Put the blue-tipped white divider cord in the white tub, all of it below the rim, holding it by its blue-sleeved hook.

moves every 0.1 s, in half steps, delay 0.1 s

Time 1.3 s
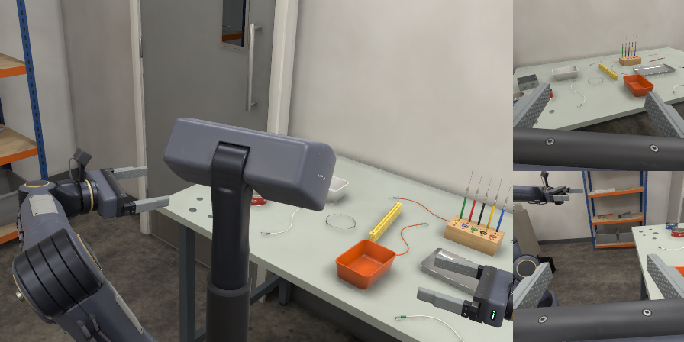C526 R582640432416507553553503584110e612646326 L453629486584507554553513416110e438611386

hold
R500494500 L499494499
R499482499e500484500 L499482499e500484500
R499466499e500466500 L500468500e500466500
R497454500e500454500 L499454501e500456500
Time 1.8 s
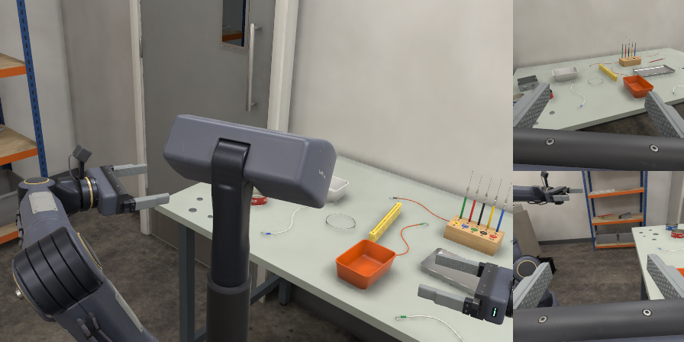C526 R582636432416507553553503584110e612642326 L453625486584507554553513416110e438608386

R499448501e499454501 L497448500e500458500
R500448500e499454501 L499448499e501458499
R499454499e500456500 L499456499e500458500
R499460499e500460500 L500460500e500458500
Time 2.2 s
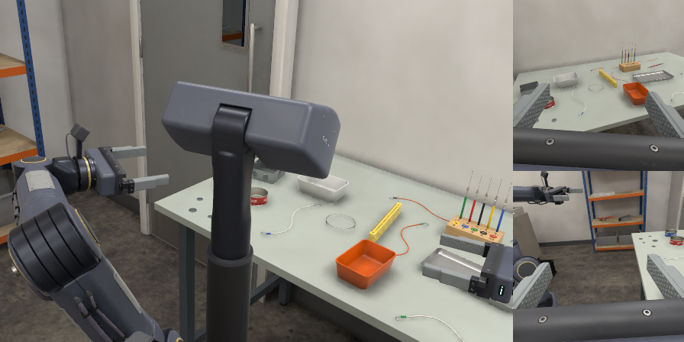C526 R582626432416507553553503584110e612633326 L453615486584507554553513416110e438599386

R497458500e500458500 L500458500e500458500
R500458500e500458500 L500458500e500458500
R500460500e500460500 L499460499e500458500
R500468500e501462499 L499468499e499458501
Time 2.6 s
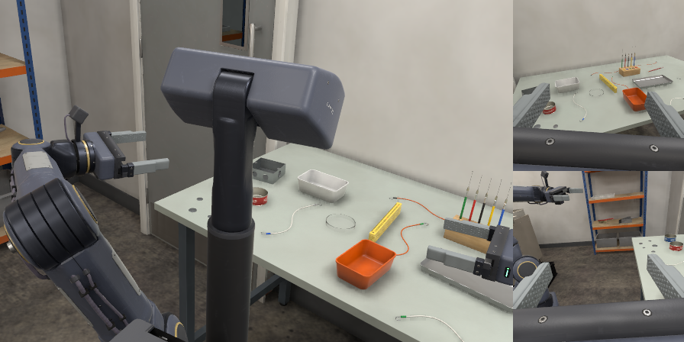C526 R582617432416507553553503584110e612624326 L453606486584507554553513416110e438590386

R497482500e503476497 L497482500e499470501
hold
hold
hold
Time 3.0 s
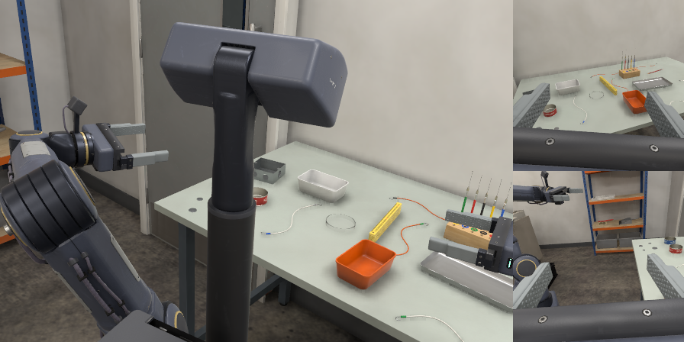C526 R582616432416507553553503584110e612621326 L452604486584507554553513416110e438587386

hold
hold
B504502500
B512506500
R500500503 B524512500
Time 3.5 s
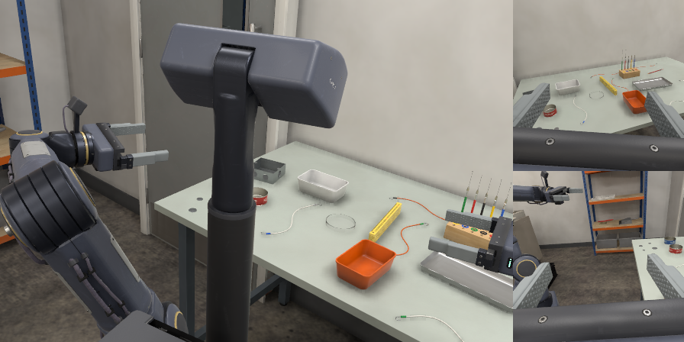C526 R582615433416507553553503584110e612621328 L452604487584507554553513416110e438587388

B535518499
B545522499
B552526499
B557528500
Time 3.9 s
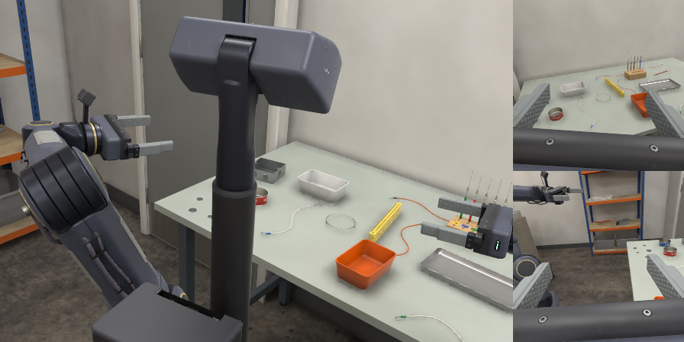C526 R582615450416507553554503584110e613621347 L453604505584507554553513416110e438587408

B559530500
B559530499
B556528499
B551525499
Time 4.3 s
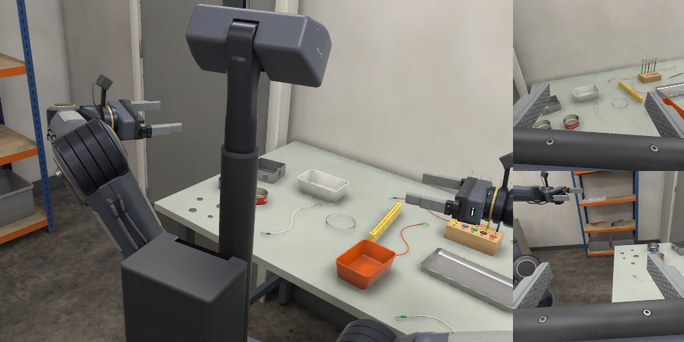C526 R583615478416507553554503584110e613621375 L454604533584507554553513416110e439587435

B543521500
B534517500
L499498496 B523512500
B512506500
